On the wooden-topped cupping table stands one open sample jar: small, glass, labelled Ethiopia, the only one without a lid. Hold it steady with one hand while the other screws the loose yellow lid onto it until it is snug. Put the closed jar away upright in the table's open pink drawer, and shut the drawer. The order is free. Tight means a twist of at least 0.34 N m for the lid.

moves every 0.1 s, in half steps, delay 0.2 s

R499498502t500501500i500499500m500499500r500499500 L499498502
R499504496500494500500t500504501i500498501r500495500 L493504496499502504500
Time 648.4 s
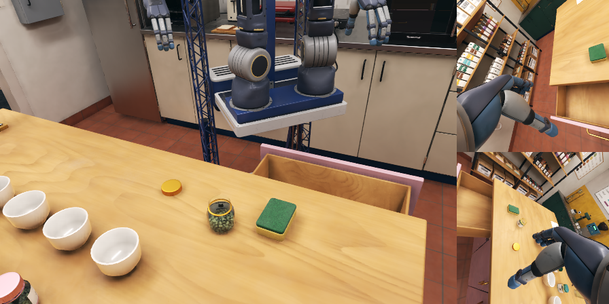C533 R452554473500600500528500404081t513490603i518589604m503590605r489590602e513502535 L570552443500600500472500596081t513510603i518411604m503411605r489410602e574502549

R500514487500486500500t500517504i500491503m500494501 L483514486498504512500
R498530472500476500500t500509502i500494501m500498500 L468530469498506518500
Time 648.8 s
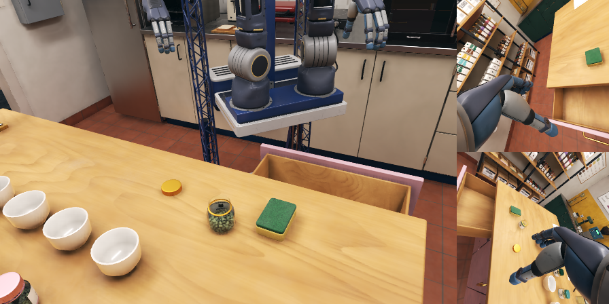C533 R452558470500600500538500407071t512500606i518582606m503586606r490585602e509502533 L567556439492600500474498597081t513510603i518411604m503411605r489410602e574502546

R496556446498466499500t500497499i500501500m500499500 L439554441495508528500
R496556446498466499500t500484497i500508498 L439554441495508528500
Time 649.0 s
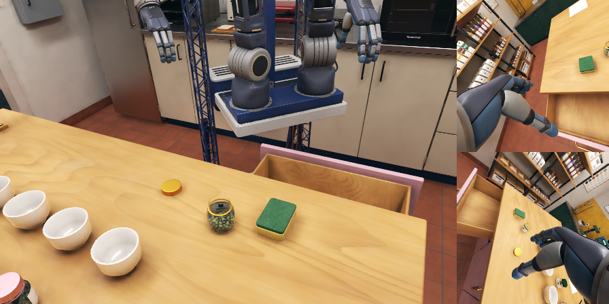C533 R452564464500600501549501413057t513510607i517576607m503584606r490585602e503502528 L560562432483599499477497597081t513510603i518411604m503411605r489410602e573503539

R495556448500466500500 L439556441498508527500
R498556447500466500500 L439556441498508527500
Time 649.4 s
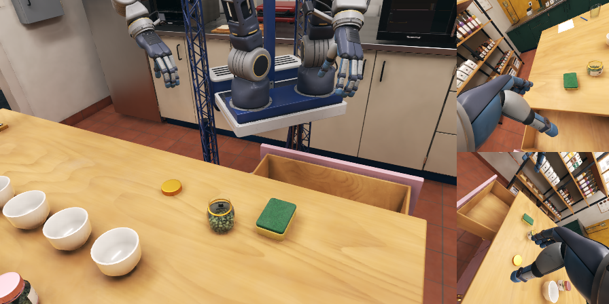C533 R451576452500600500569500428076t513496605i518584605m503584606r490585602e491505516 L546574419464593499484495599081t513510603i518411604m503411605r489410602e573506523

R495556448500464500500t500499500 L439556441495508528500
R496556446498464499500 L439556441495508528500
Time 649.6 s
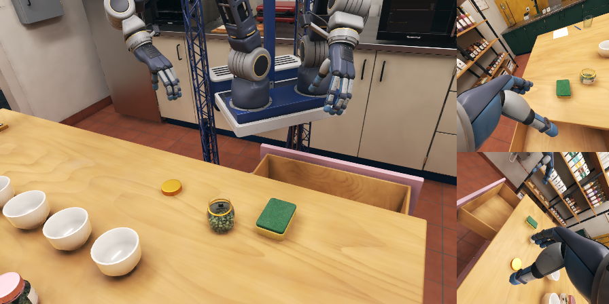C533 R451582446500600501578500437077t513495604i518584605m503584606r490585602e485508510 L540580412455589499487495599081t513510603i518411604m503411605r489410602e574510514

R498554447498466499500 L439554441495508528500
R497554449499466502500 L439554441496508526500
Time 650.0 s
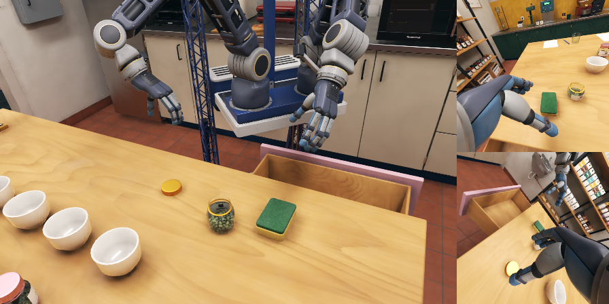C533 R450594434500600500592500460078t513494604i518584605m503584606r490585602e475517496 L526592399438578500494496600081t513510603i518411604m503411605r489410602e581522495

R497558451498466499500 L438558443497508529500
R499562456498466499500 L436560451497508529500
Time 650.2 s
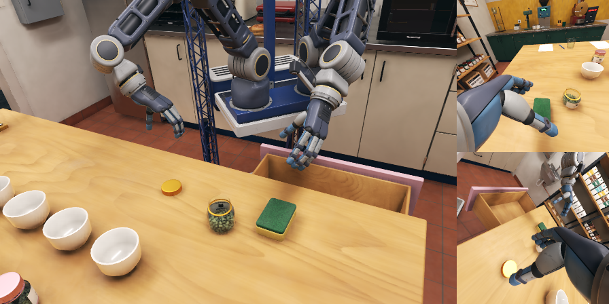C533 R449601428500600501596500472078t513494604i518584605m503584606r489585602e471523489 L519598393430572501498497600081t513510603i518411604m503411605r489410602e585531485

R499566464500466500500 L433564460495508528500
R498568474500470500500 L434564471497506524500
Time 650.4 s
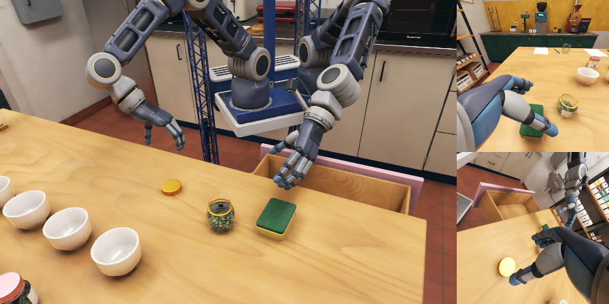C533 R449608423500600500599500485078t513494604i518584605m503584606r489585602e467529483 L512604387424564503501497600081t513510603i518411604m503411605r489410602e587543476

R498564485499478502500 L435562486497506518500
R499552496499486502500 L446550498496504511500
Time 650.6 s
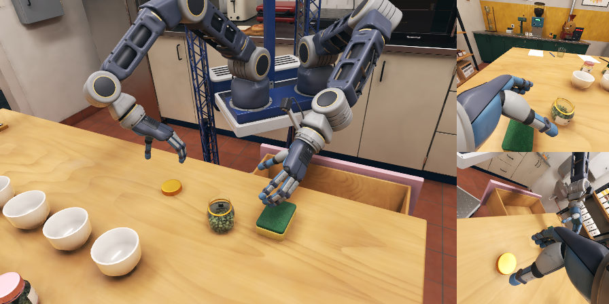C533 R449615419501600500600499496078t513494604i518584605m503584606r489585602e464535478 L504611383418557504504499600081t513510603i518411604m503411605r489410602e588556469

R500534500 L468534502
R501516503 L482514503499500502500
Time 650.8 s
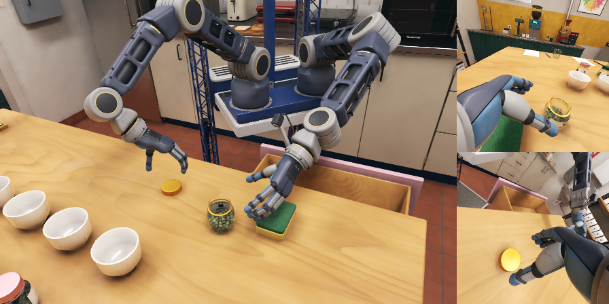C533 R449621419500600500600500502078t513494604i518584605m503584606r489585602e463539475 L498617382416554505506500600081t513510603i518411604m503411605r489410602e588565466

R501504503
hold
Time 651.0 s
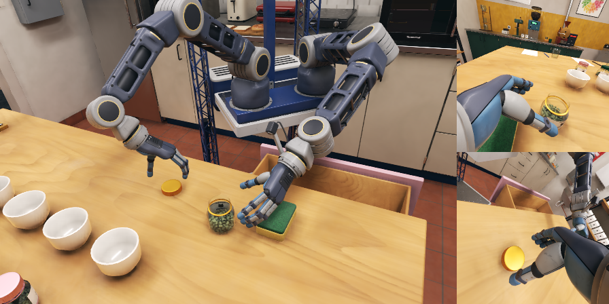C533 R449624419500600500600500503078t513494604i518584605m503584606r489585602e463540475 L496619382415553505506500600081t513510603i518411604m503411605r489410602e587568465

hold
L501498503
hold
R501496504 L501496504
hold
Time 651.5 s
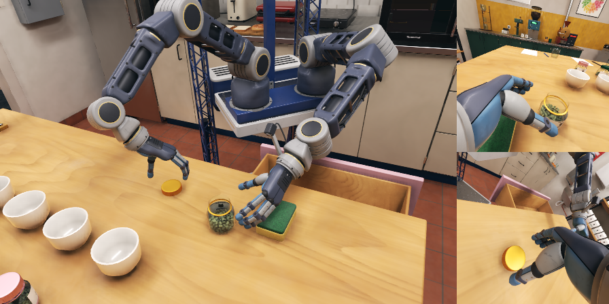C533 R449624419500600500600500503078t513494604i518584605m503584606r489585602e463540475 L496619382415553505506500600081t513510603i518411604m503411605r489410602e587568465

L501496504
R501496503
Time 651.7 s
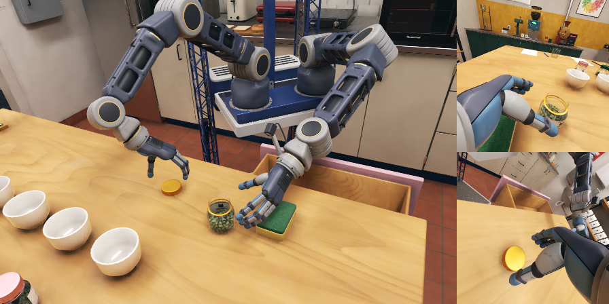C533 R449624419500600500600500503078t513494604i518584605m503584606r489585602e463540475 L496619383415553505506500600081t513510603i518411604m503411605r489410602e587567465

hold
Rt500501500i500499500r500499500 Lt500499500i500501500m500501500r500501500
R501510503t500506500i500494500m500496499r500495500 L488506505t500496501i500505501m500505500r500505500
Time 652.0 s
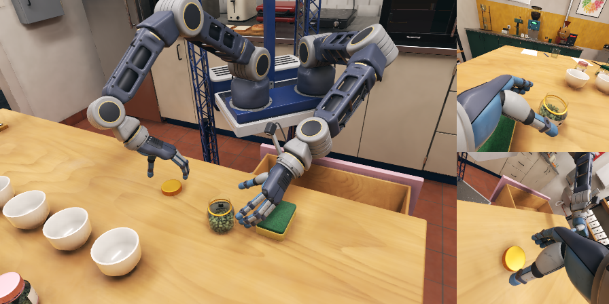C533 R449623419500600500600500503078t513494604i518584605m503584606r489585602e463540475 L496619383415553505506500600081t513510603i518411604m503411605r489410602e587567465

R503528503m500496500 L467522506
R503538503m500495500r500496500 L451530508t500493502i500504501m500501500r500504500
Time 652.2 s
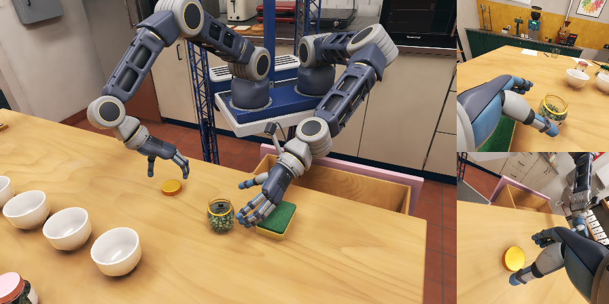C533 R449624419500600500600500503077t513495604i518584605m503584606r490584602e463540475 L496619383415553505506500600081t513510603i518412605m503411605r489411602e587568464

R501538503498500499500t500505500i500497500m500498500 L452530506t500498500i500501500m500501500
R501530503t500501500i500500501m500498500 L461522504m500501500
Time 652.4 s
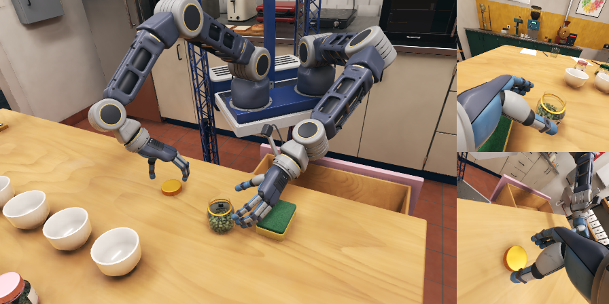C533 R449627419500600500600500503068t513499604i517579605m503581605r490581602e462542474 L491623383415553505506500600079t513507604i518416605m503415605r490415602e583571463

R501522503i500501500 L474516504
R501512503t500498500i500501500 L484508503t500501500
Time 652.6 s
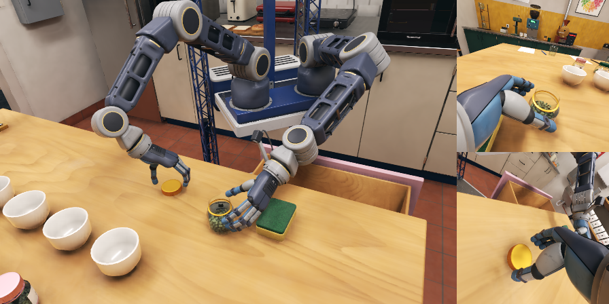C533 R449632419500600500600500503065t513501604i517577605m503579605r490580602e461543473 L486626384415553505506500600076t513504605i518417605m503414605r490415602e580574462

R499504502t500499500
L497498503
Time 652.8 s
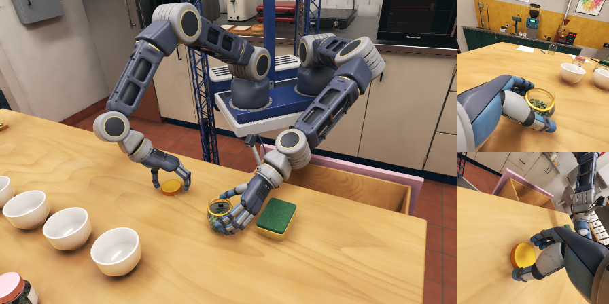C533 R450634419500600500600500503065t513501604i517578606m503579605r490580602e461544473 L484627384415553505506500600077t513505604i518416605m503415605r490416602e578575462

hold
R501498503
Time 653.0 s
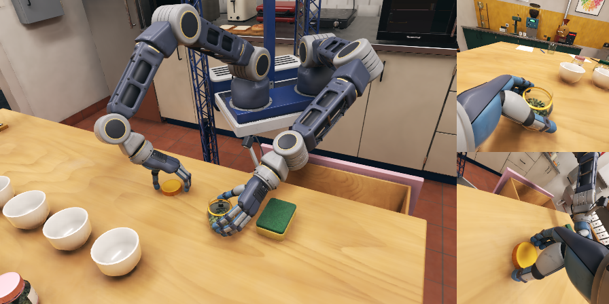C533 R449634419500600500600500503066t513500604i517579605m503579605r490580602e461544473 L483628384415553505506500600077t513506604i518416605m503415605r490416602e578575462

hold
Rt500502500i500499500m500499500r500499500 Lt500499500i500501500m500501500r500501500
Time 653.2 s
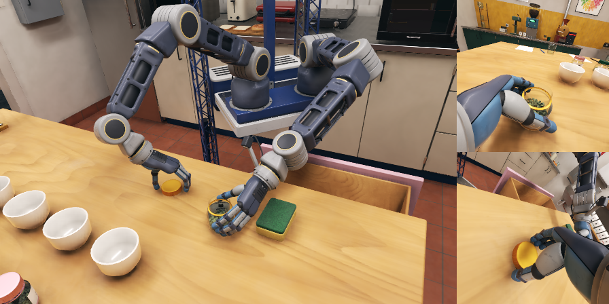C533 R449634419500600500600500502066t513500604i517579605m503579605r490580602e461544473 L483628384415553505506500600077t513505605i518416605m503415605r490416602e578575462

Rt500505500i500495500m500495500r500495500 Lt500495500i500506500m500505500r500505500
Rt500505500
Rt500505500i500495500m500495500r500495500 Lt500496500i500505500m500505500r500505500
Rt500505500i500495500m500495500r500495500 Lt500496500i500505500m500505500r500505500
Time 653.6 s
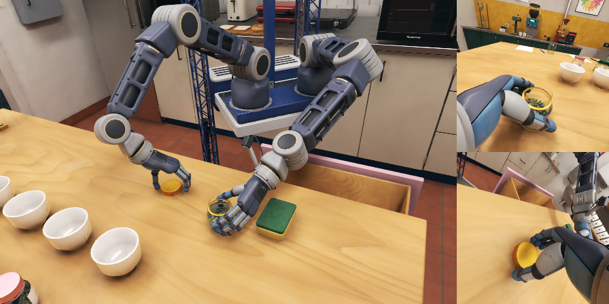C533 R449634419500600500600500502060t513503604i517576605m503576605r490577602e461544473 L483628384415553505506500600071t513502605i518420605m503418605r490418602e578575462

Rt500505500i500495500m500495500r500495500 Lt500496500i500505500m500505500r500505500
Rt500505500i500495500m500495500r500495500 Lt500496500i500505500m500505500r500505500
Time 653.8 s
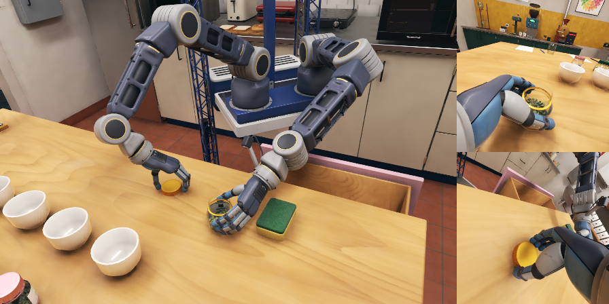C533 R449634419500600500600500502055t513506604i517573605m503573605r490574602e461544473 L483628384415553505506500600066t513500605i518423605m504421605r490421602e578575462

Rt500499500i501500500m500495500r500495500 Lt500496500i500505500m500505500r500505500
Rt500509500i500496500m500498500r500495500 Lt500499500i500505500m500499500r500505500
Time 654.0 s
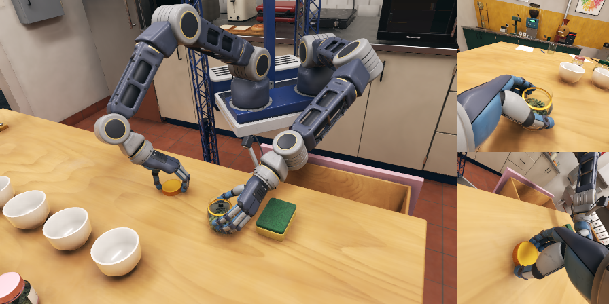C533 R449634419500600500600500502051t513507604i517571605m503570605r490571602e461544473 L483628384415553505506500600060t513498605i518426605m504424605r490424602e578575462

Rt501525496i500488499m500495499 Li500501500m499500500r500501500
Rt503539490i499480497m500491498 Lt500482500i500508500m500504500r500502500
